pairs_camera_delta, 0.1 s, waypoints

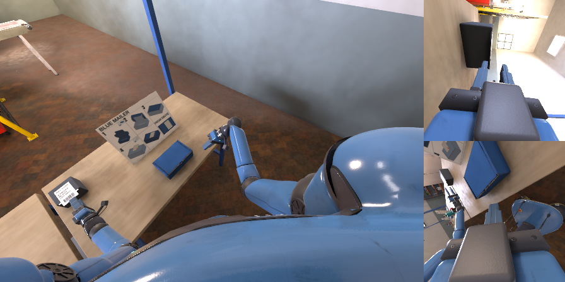R -39 35 838, -69 53 49, 64 13 76, 0. L -704 313 748, -80 -50 32, 7 -61 -79, 30. Base. Head -17 56. Camera 881, 0 -56 -83

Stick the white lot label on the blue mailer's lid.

R: position x=+0 y=+0 z=+0 rotation rx=+0.4 ry=+0.0 rz=+0.0 | L: position x=-10 y=+16 z=-1 rotation rx=+3.5 ry=+2.6 rz=-2.4 | base forward=+0 left=+0 turn_left=+0.0 | head pan=+0.1 tilt=+0.0
